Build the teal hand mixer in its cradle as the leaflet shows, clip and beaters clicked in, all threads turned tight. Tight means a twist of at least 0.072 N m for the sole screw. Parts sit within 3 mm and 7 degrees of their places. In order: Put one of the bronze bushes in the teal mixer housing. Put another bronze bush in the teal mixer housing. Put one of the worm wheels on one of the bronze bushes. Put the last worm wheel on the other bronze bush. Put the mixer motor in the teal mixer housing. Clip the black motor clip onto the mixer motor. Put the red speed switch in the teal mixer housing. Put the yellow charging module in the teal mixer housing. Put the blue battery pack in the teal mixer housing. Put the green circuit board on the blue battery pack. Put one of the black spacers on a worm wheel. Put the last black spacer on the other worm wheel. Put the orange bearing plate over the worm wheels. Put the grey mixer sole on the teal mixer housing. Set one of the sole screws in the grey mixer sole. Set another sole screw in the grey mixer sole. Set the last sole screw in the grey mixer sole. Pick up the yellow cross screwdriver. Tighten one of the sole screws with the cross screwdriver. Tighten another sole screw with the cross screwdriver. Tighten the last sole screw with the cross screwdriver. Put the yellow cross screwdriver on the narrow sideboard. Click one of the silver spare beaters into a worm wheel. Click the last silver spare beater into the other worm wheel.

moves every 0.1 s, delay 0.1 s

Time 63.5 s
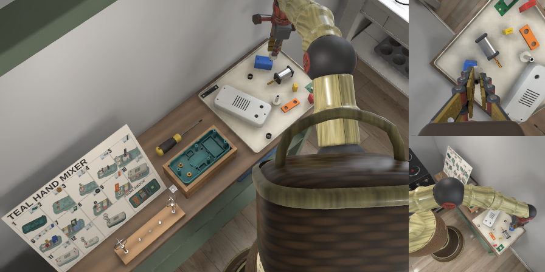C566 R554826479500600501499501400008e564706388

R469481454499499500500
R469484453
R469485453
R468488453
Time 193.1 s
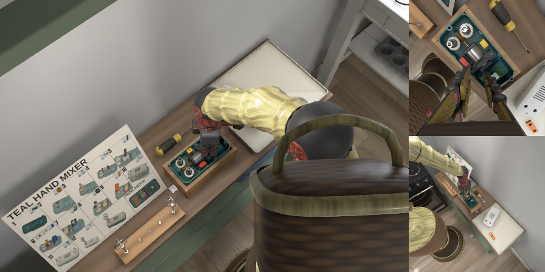C566 R501818388499600499495501600024e546672330

R547501534501489499500
R548502535501489499500
R548504535501488499500
R547505535501488499500
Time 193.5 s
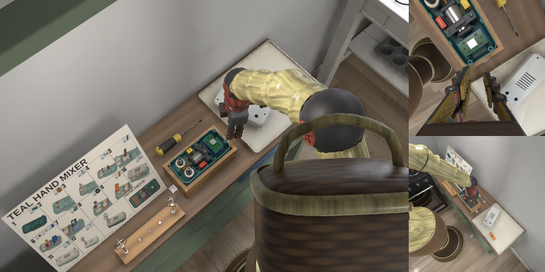C566 R520819402499600499480501598024e552673337

R547507535501488498500
R547509534501488498500
R546511534501488499500
R546513534501489499500
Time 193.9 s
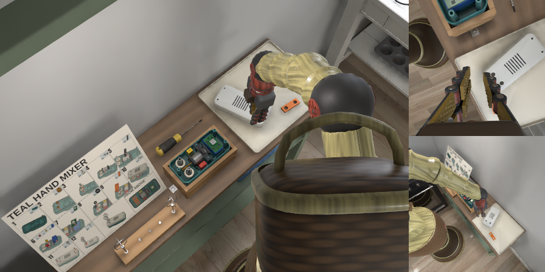C566 R536822415499600499466501594024e558676346

R546515534501489499500
R544519532501490499500
R542524531501491499500
R537531527502492499500
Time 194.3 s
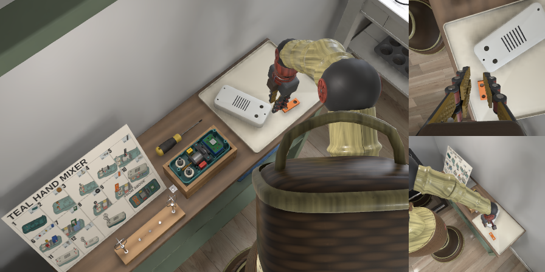C566 R553828430499600499452501587024e564682358

R530537522502493499500
R520536513501495499500
R509528505
R502516501
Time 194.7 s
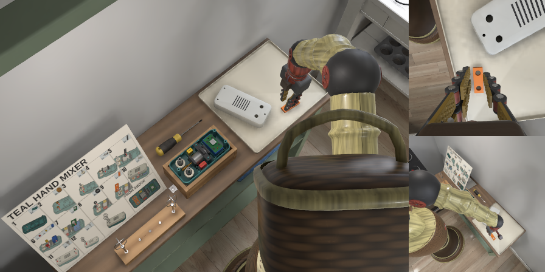C566 R566844440499600499443501582024e569693371

R499506499
hold
hold
hold
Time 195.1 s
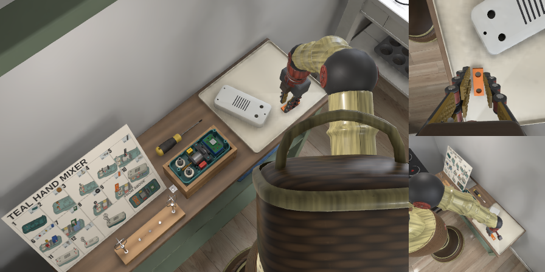C566 R566847440500600500443500582024e570696373

hold
hold
R499499499
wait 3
R500500499500500500513
R500503499
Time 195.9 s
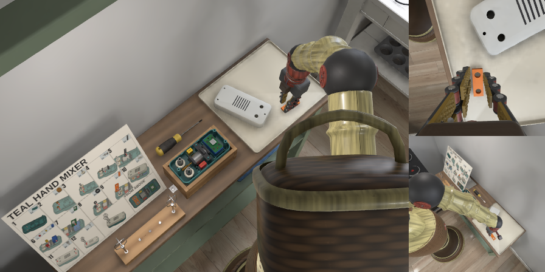C566 R566847440500600500443500582024e569696373

R499505499
R499506499
R499506499
R500507498
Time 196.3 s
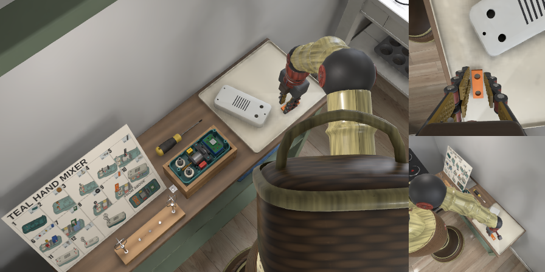C566 R566849440500600500443500582026e569698375

R500508498
R500510498
R500510499
R500508499
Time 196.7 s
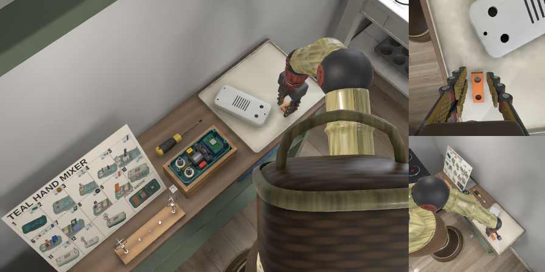C566 R566854440500600499443500582037e569700376

R501503499
hold
R500498499
hold
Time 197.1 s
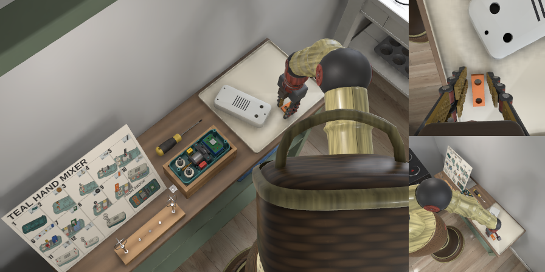C566 R566856440500600499443500582037e569702378

R499499499501499500483
hold
R499498499500500500500
hold
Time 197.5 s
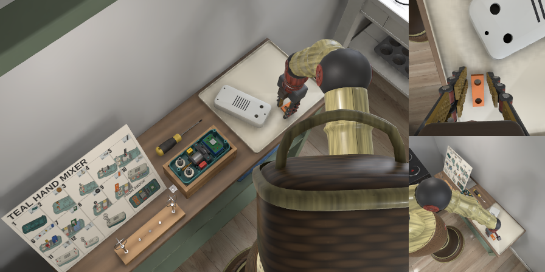C566 R566856440500600500442500582037e569702377

R500498500
hold
hold
hold
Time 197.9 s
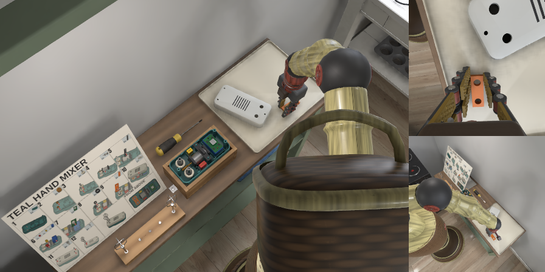C566 R566856440500600500443500582023e569702378

R500497499500500500495
R500489499
R499479498500501500500
R494465495500505500500
R488455491500509500500
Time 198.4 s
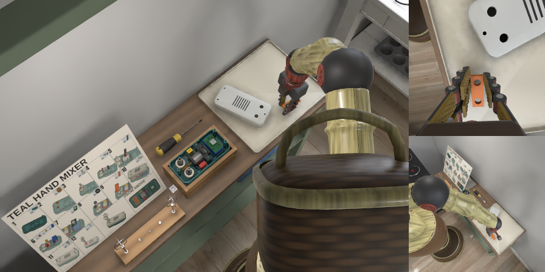C566 R566851440500600500444500583023e569699376

R479452486500513500500
R470455480499516500500
R463462476499518500500
R459467475499519501500
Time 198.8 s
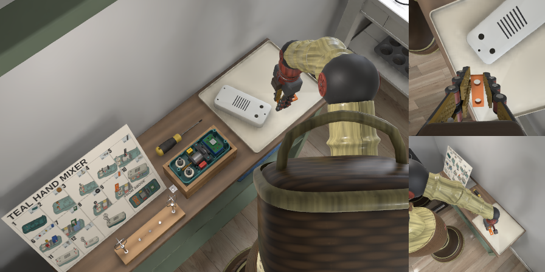C566 R556833433500600501461500592023e566687364

R457472473499520501500
R456475472499522501500
R455479470499523501500
R454482470499524501500
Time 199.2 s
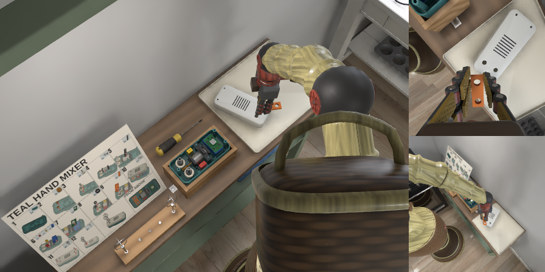C566 R539822422501600501490500599023e559678352

R453484470499524501500
R453486470499524501500
R453488470499524501500
R453490469499523502500
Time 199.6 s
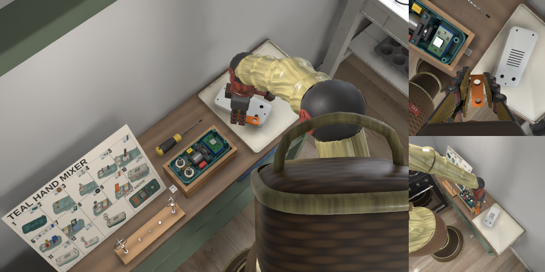C566 R520816410501600501524499597023e553674342

R452492469500523502500
R452493469500522502500
R452495469499520501500
R453497469499519501500
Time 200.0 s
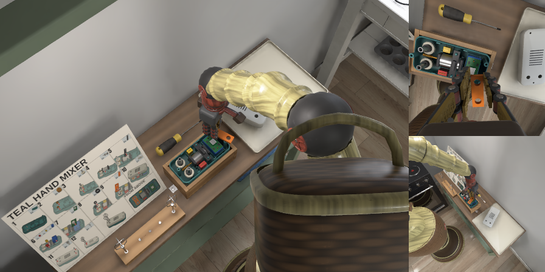C566 R500813397501600501553499585023e547672335

R453500469499518501500
R454502470499515502500
R461505474499511502500
R471509480499508501500
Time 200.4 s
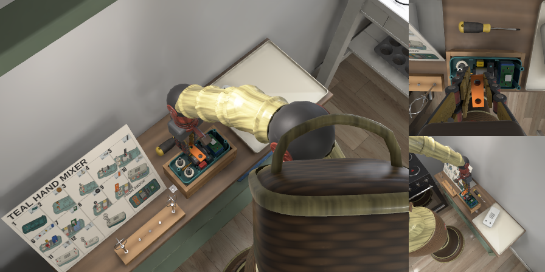C566 R481814385501600501571499570023e539673331

R484513489
R494514496
R501510499
hold
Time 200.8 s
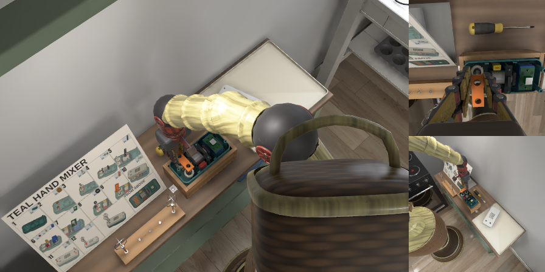C566 R475820381501600500575500566023e533676332

hold
hold
hold
hold
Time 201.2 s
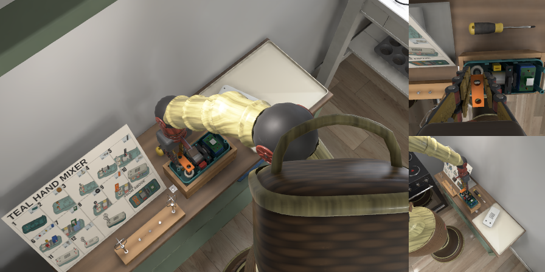C566 R475820381500600500575500566023e533676332

hold
R502498499
hold
R502498499
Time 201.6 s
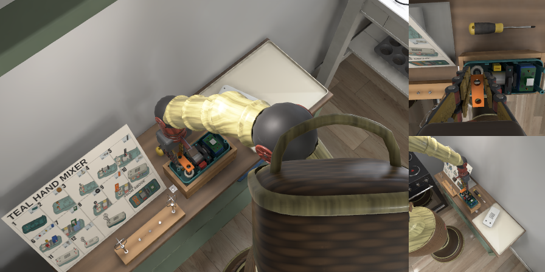C566 R475820381500600500575500566023e533676332

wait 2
R501499500
R501501501
R500503501
R501504500
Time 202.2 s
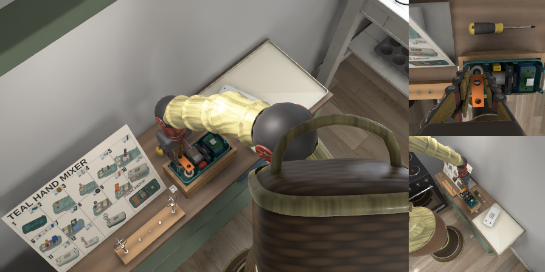C566 R475820381500600500575500566023e532677333

R501504499
R501504499
R501504499
R502504499
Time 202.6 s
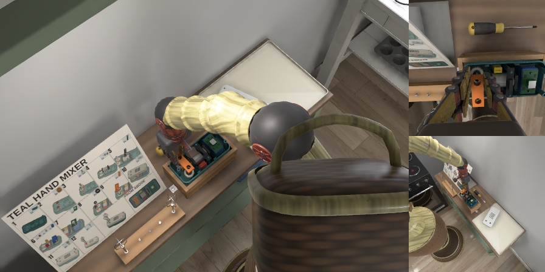C566 R475822382501600500575500566023e531678334

R502504499
R502504499
R501504499
R501504499
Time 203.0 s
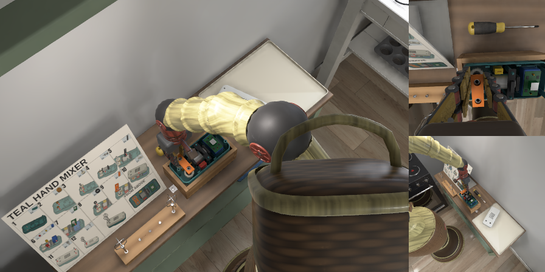C566 R475825381500600500575500566023e530679334

R501504500
R501504500
R501504500
R501503499
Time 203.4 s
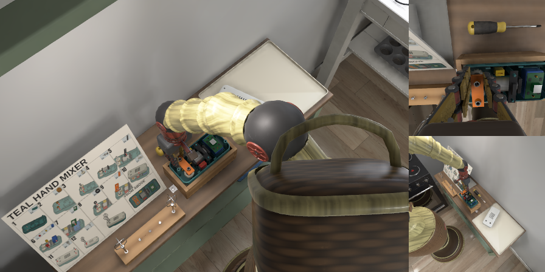C566 R475828382501600500575500566023e529680335

R502503499
R502504499
R502503499
hold
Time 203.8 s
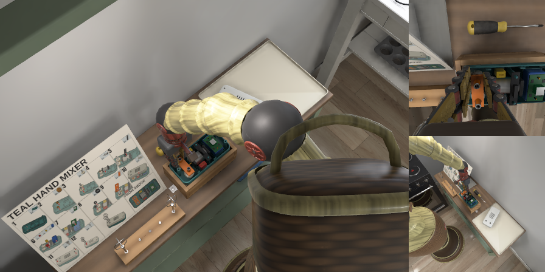C566 R475830381500600500575500566023e528681336

R501500499
hold
hold
R501498499
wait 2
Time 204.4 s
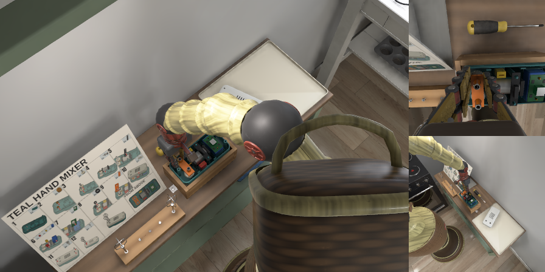C566 R475830381501600500575500566023e528681336

hold
R502499500500500500510
R502499500500500500504
hold
hold
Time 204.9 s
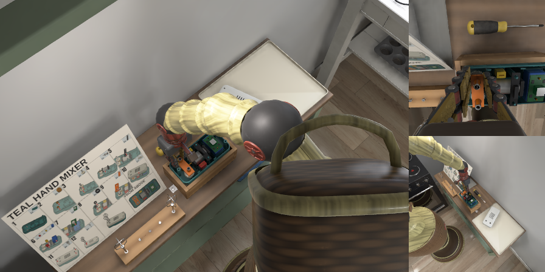C566 R475830382501600500575500566023e528681336

R501498499
R501492499
R501484499
R501479499
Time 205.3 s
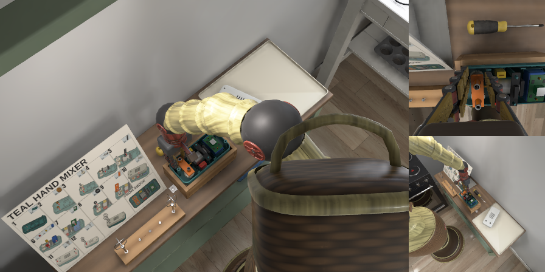C566 R475830382501600500575500566030e528681336

R502479499
R501485499
hold
hold
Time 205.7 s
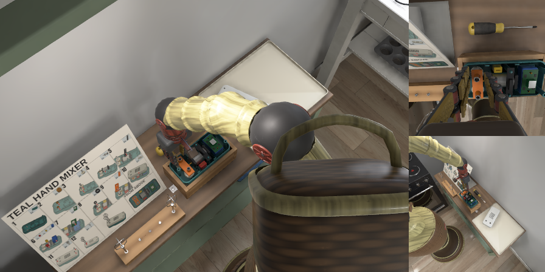C566 R475822381500600500575500566027e531677333

R501499500
R502498500500501501540
R504494501500500501540
R506489504500500500540
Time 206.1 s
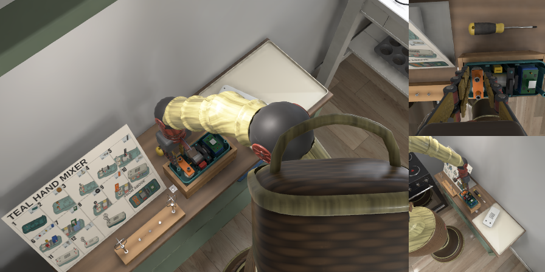C566 R475822382500600500575500566027e531678333

R513487513500499500540
R523490523500498500540
R532494532500496500540
R536496538501495500540
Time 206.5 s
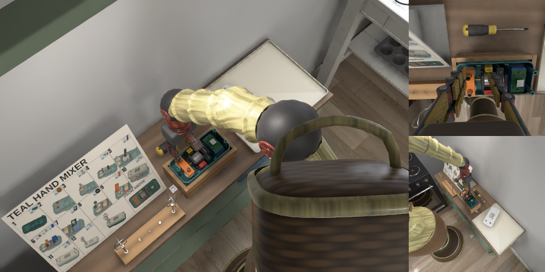C566 R480818387500600500574500567046e535676334

R538499540501494500540
R539501540501493499540
R539504540501493499532
R538506539501492499500
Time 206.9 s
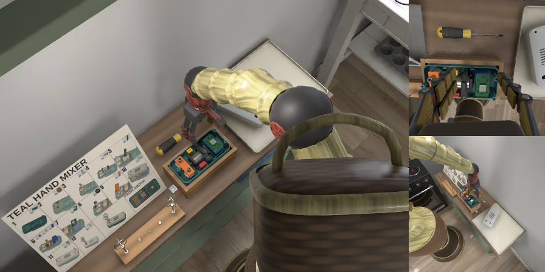C566 R494818403499600499568501573081e541677341

R538508539501492499500
R538510539501492499500
R538513539501493499500
R537516538501493499500
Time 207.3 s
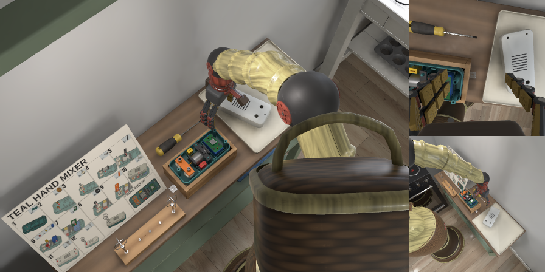C566 R509822420499600499560501580104e545681352

R535521536501493500500
R533525534501493500500
R528531529501494499500
R521536522501496499500
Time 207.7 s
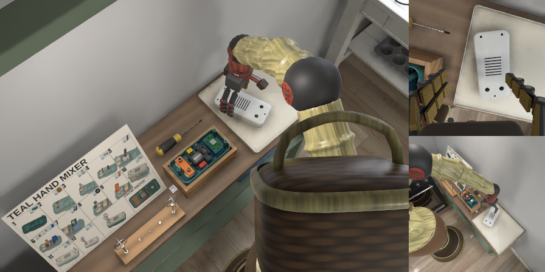C566 R523831436499600499551502586104e549688364

R513534512
R505525504502499500500
R501513500502499500500
hold
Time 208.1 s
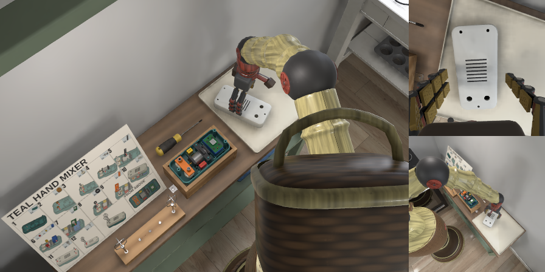C566 R528844443500600499548501588104e550698373

hold
hold
R501506499
R501512499
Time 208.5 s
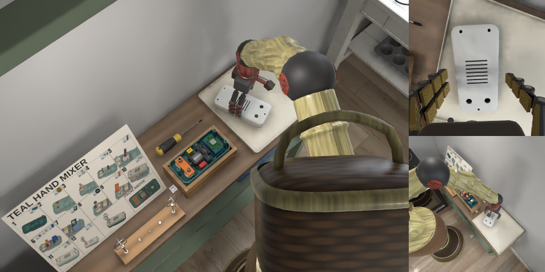C566 R528845442500600500547500588104e550698373

R502517498
R501516499
R501514498
R500510499
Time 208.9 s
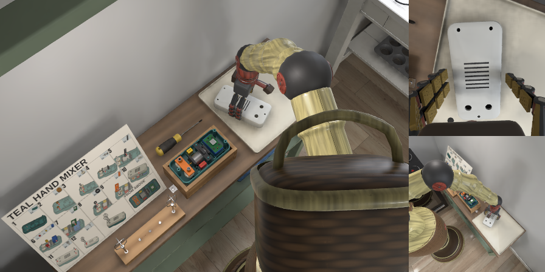C566 R529852442500600500547500588104e549702376

R501504499
hold
hold
hold
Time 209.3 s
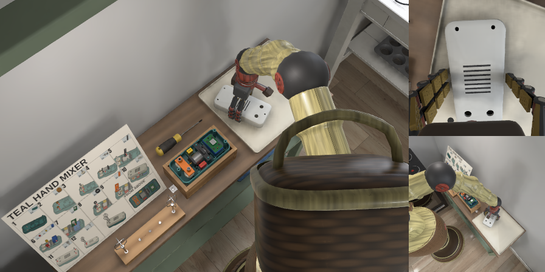C566 R529855442500600500547500588105e549704377

R501499500500500500482
hold
hold
hold
